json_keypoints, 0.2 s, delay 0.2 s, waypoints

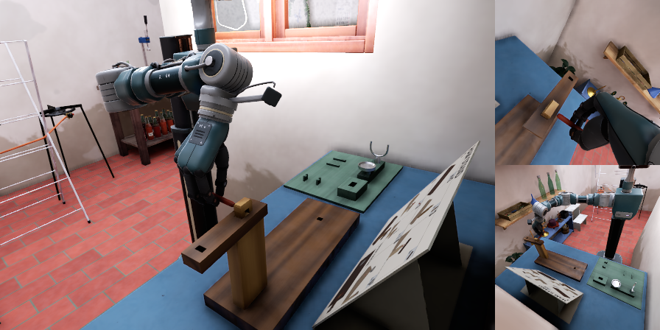R 494 -575 242, -3 18 -98, -9 -98 -17, 5, tips 15 35 124, 23 56 125, 6 55 125, -10 43 56, -22 42 51. Camera 814 -946 525, -50 76 -42, 85 52 -7
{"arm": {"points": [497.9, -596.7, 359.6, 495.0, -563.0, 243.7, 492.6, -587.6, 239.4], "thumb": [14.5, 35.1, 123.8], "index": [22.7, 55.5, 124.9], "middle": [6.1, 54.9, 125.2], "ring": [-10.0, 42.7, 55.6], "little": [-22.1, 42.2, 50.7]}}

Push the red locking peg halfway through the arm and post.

{"arm": {"points": [509.4, -598.1, 352.7, 506.6, -567.3, 236.4, 504.9, -587.0, 232.9], "thumb": [15.0, 47.0, 119.8], "index": [21.8, 50.0, 122.9], "middle": [5.4, 48.9, 122.6], "ring": [-10.1, 42.8, 55.3], "little": [-21.4, 41.2, 50.8]}}
